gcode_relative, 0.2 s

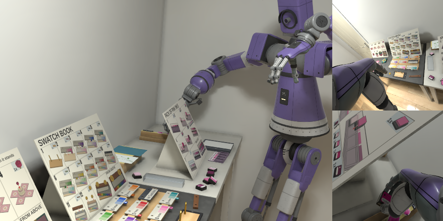R 400 -382 84, -1 0 -100, 100 -1 -1, 27, tips 16 27 124, 24 69 125, 6 69 124, -10 43 55. L 428 363 463, 0 0 -100, -100 0 0, 96, tips 15 12 123, 21 -106 124, 4 -106 125, -13 -107 122. Base. Camera 1490 1409 625, -49 -85 -21, -87 49 8

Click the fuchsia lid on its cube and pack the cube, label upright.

T1 G91 G1 X-20.2 Y6.2 Z3.5 A0.0 B0.0 C-13.3 S11.7
